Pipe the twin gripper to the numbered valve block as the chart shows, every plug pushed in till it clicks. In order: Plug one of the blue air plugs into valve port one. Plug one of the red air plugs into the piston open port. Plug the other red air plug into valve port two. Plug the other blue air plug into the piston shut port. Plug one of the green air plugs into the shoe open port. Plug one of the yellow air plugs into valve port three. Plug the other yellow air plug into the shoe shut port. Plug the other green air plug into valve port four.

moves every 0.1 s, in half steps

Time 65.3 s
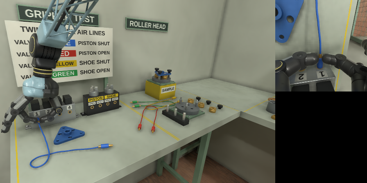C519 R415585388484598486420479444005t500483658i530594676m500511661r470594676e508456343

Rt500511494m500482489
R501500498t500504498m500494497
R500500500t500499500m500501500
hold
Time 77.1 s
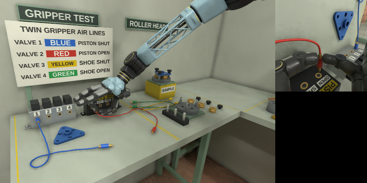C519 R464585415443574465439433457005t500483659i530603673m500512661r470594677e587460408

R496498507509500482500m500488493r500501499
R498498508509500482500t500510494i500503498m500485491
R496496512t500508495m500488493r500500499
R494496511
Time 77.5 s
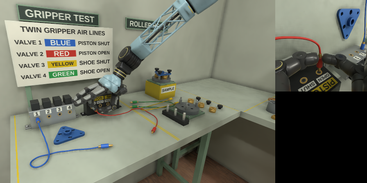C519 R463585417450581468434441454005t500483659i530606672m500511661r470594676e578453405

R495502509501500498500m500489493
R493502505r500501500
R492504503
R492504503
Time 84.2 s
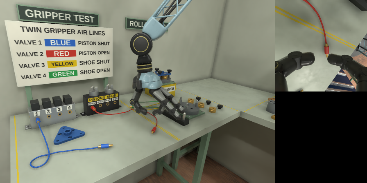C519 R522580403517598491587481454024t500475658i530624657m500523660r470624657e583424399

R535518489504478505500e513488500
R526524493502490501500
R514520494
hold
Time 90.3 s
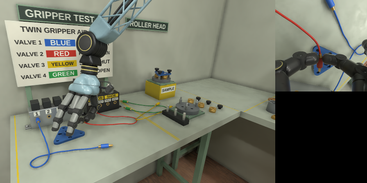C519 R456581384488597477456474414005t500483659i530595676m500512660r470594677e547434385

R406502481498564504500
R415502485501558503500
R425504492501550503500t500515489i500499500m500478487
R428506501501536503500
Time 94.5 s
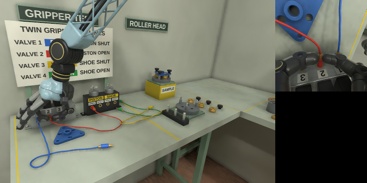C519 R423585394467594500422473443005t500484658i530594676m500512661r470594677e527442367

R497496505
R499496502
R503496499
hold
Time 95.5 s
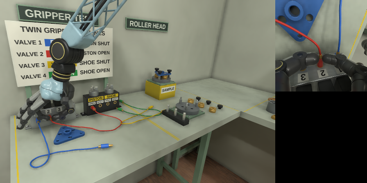C519 R423585394467594501422473443005t500484658i530594676m500512661r470594677e527441368

R501498498t500507496m500488493
Rt500501500m500499500
R500498500t500499500m500501500
hold
R501500498t500498500m500502500
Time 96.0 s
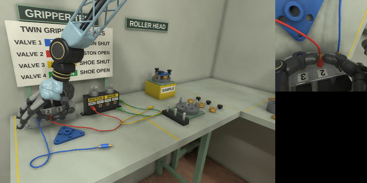C519 R423585394467594501422473443007t500483659i530594676m500513661r470594677e527441367

R505498496m500502500
R514486487t500495500i500502499m500505500r500502499
R526474480500502500500t500493499i500515492m500508499r500516492
R543468473498508499500t500493499i500517491m500508499r500517491
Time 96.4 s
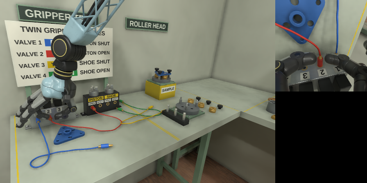C519 R427581391467594501422473444017t500478658i530602673m500519661r470603673e528436367

R553472471498516499500t500496499i500517490r500516490
R551482475497530496500i500515490r500513490
R544492476497542494500i500513490r500514490
R544498476497554494500i500510492r500511492
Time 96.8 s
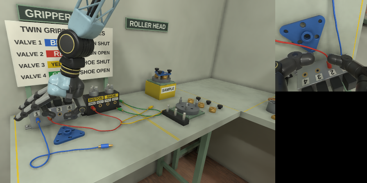C519 R437578385469595506410473465024t500475657i530620661m500523661r470620661e527423359

R550500477495564493500i500506495r500507495
R555498477495570493500
R556500475495570493500
R555502472495570493500
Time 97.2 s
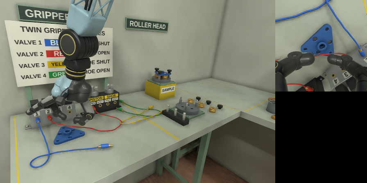C519 R449578380478596515404476514024t500475657i530625657m500523661r470624658e519415341

R555502472494572495500r500501499
R555500472493572496500
R558502471492570498500
R557502473494570499500r500502498
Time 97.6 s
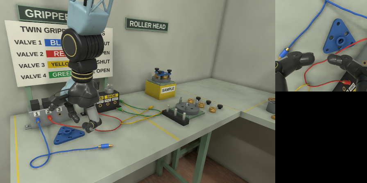C519 R461578375487598518423479561024t500475657i530625657m500523661r470623659e514411326

R557502473494570499500
R551502472495566502500
R548504478495558502500
R545508478495550502500
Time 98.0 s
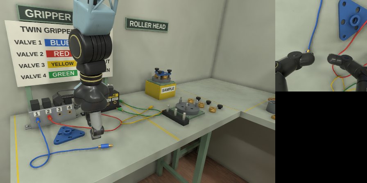C519 R471579370493598518459481589024t500475658i530625657m500523661r470623659e512409317

R542512479497540501500r500503497
R534520482498524499500
R527528487498510499500
R514522494
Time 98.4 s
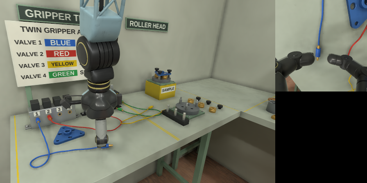C519 R478584366495598517474482595024t500475658i530625657m500523661r470622659e511410315

R505508498500500500500
hold
hold
R497512501500502500500
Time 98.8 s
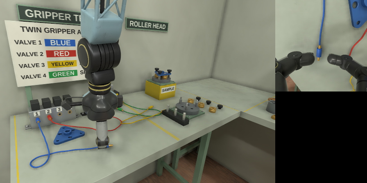C519 R478584366495598517474482595024t500475658i530625657m500523661r470622659e511411315

R496524500500504500500
R495530497500504500500
R494530499
R495528502500502500500
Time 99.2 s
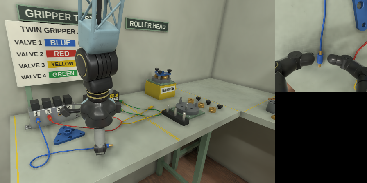C519 R477590366496598517476482595024t500475658i530625657m500523661r470622659e508416315

R498526504
R501522503
R503514504
R504508502
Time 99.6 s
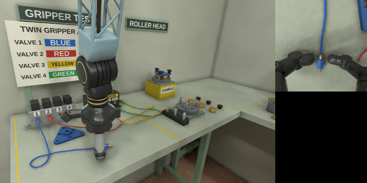C519 R477594366496598517476482596024t500475657i530625657m500523661r470622659e507420317

Rt500500501
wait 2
R502500501
R504498502500500500500t500500501m500498499r500502498
Rt500504501m500494500
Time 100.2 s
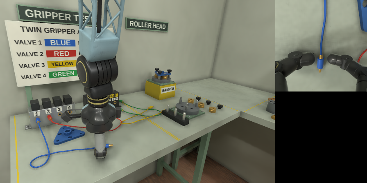C519 R477594366496598517476483596023t500476657i530625657m500522660r470622659e507420317

R502498501
Rt500504500m500495500
Rt500504500m500494500
Rm500494500
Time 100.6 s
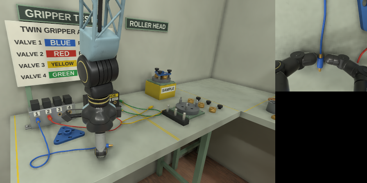C519 R477594367496598517476483596013t500480658i530625657m500516660r470621660e507419317

Rt500504500m500495500
Rt500504500m500494500
Rt500500499m500499499
Rt500502498i500498502m500494497r500502498
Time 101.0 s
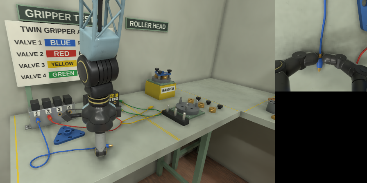C519 R477593367496598517476483596006t500482659i530625657m500512661r470621660e507419317

Ri500496503m500495496r500501499
Rt500504498m500494497r500499500
Ri500497503m500493497
Ri500495504r500500499
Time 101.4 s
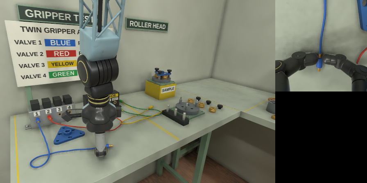C519 R477593367496598517476483596006t500482658i530621660m500511660r470617664e507419317

R500498500t500505498i500494505m500492496r500502498
R500494500r500502498
R500488500t500506497i500494505m500491495r500501499
R500480500t500507497i500493505m500490495r500499500
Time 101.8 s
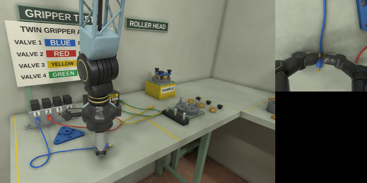C519 R477592367496598517476483596006t500482658i530615665m500511660r470612667e508418317

R500476500t500507496m500489494r500499501
R500482500r500499501
R500494500i500495503
Ri500494503r500499500
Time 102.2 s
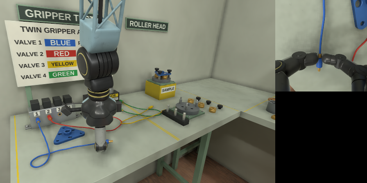C519 R477589367496598517476482596005t500482658i530608670m500511661r470610669e509416316

hold
R500496500i500495503r500499501
R500480504500496500500i500494503r500495503
R500466509502490501500
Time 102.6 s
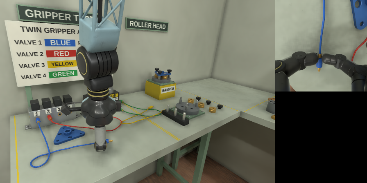C519 R477588367496598517475483595005t500482658i530601674m500511661r470608670e509415316

R501464519504478502500r500497502
R501472528504466502500i500497501r500498501
R500480538504454502500t500508495i500497501m500486492r500498501
R500486547502446501500t500510494m500484490r500499500
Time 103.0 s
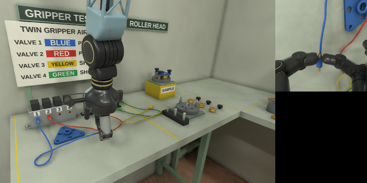C519 R477581372491598518455479587005t500482658i530596676m500511661r470603673e514408324

R503492551500440500500t500511494m500482489r500499501
R503494556500436500500t500513492m500480487r500498501
R502496557499434502500m500479486
R500498556499436502500t500514492i500501500m500478486r500501499
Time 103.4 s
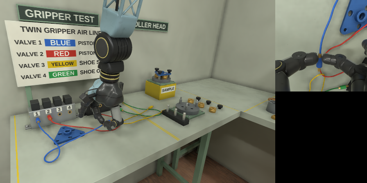C519 R477580383484598514421479557005t500482658i530595676m500511660r470600674e525407344

R501498550503444508500t500515491m500477485r500500499
R502500539503454515500r500499500
R503500533504460518500i500499500r500497501
R502500530503466520500r500495502
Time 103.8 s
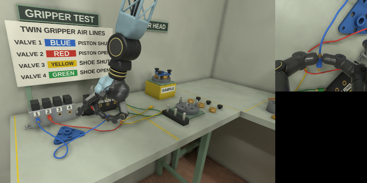C519 R478580392473596509407472525005t500482659i530596676m500511661r470600674e539409364

R500500525502470522500
R501500523501472523500
R501500523501474521500
R500500525499472520500
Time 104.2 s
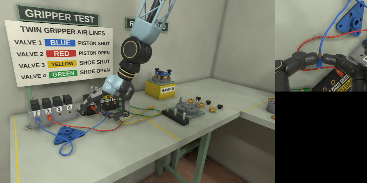C519 R477580397459591504409459504005t500482659i530595676m500511661r470596676e557414382

R499500524498470517500
R501500528498470517500
R502500530496468516500e621578579
R502504535494460515500e620596574
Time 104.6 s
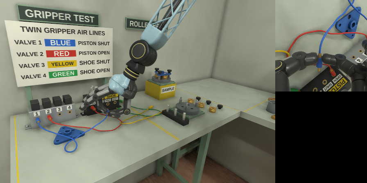C519 R478580403450586494415450485005t500482659i530595676m500511661r470596676e578426398

R500504538494452515500e619610566
R500506543493452517500e602622555
R499510540493454514500e579622539
R490516540494462511500
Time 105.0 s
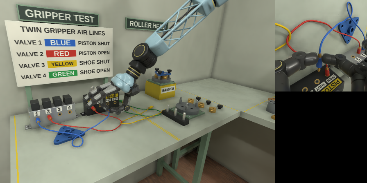C519 R477581410448581474429442460005t500482659i530595676m500511661r470596676e597448409

R484520544494470508500
R478520543495484504500
R477518535
R483510520500500500500i500499500m500478486r500498501
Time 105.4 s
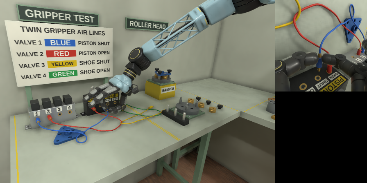C519 R474585419449579465437438452005t500482659i530595676m500511661r470596676e597463410

Rt500511493i500498501m500483490r500497501
Rt500508495i500497501m500489494r500496502
Ri500499501r500498501
Rr500501500
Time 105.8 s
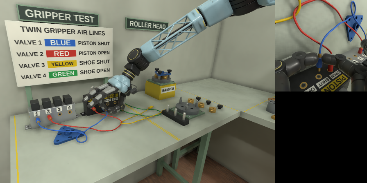C519 R473585420449579465437438452005t500482659i530593677m500511661r470592677e596464410

Ri500501500
R496498507497500505500
R494494515494500512500
R495496518494500511500i500501499m500488493
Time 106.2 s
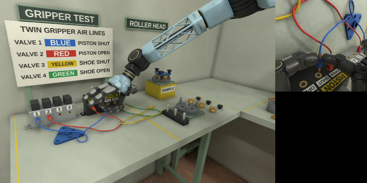C519 R472585421446576463440435454005t500482659i530593677m500511661r470594677e598468410

R495496513497500505500
R491498509
R493502505
R494504503
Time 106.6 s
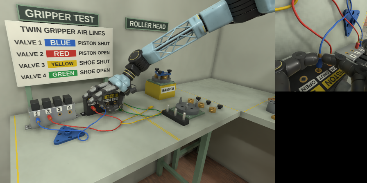C519 R471585424445574462441433454005t500482659i530594676m500511661r470594677e598471410

R492504503
R493504501
R495502502
R497498505
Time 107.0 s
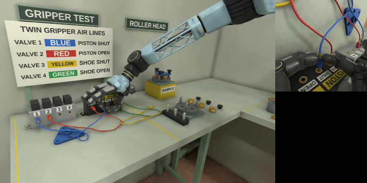C519 R470585424445574462441433455005t500482659i530594676m500511661r470594677e597472410

R496496507t500510494m500485492
R495498506506510505500t500511493m500483490
R495500504516520513500t500513492m500481488
R500498500521526516500t500514491m500479486
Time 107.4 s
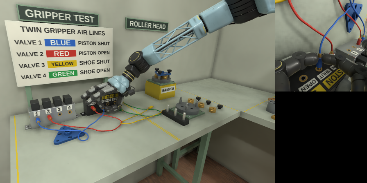C519 R469586425440574470441433455005t500482659i530594676m500511661r470594677e600470411

R500498500521528516500t500516490m500477485
R499498502
R499496506501502503500
R495496509496494498500
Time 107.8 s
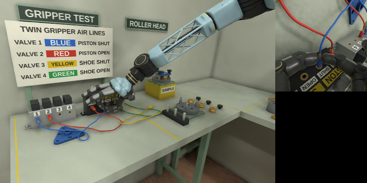C519 R469585425432572484440433457005t500482659i530594676m500511661r470594677e605467411

R494498512
R491496513
R490498515
R488498519
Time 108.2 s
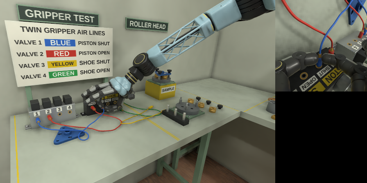C519 R468585426433572482440433456005t500482659i530594676m500511661r470594677e604468411

R489498517
hold
hold
R494498511
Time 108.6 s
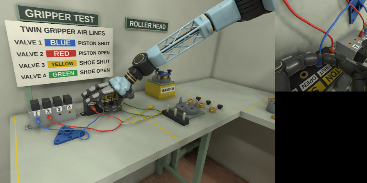C519 R468585426433572482440433456005t500482659i530594676m500511661r470594677e604468411

R496498507
R499498502
R501498498
hold
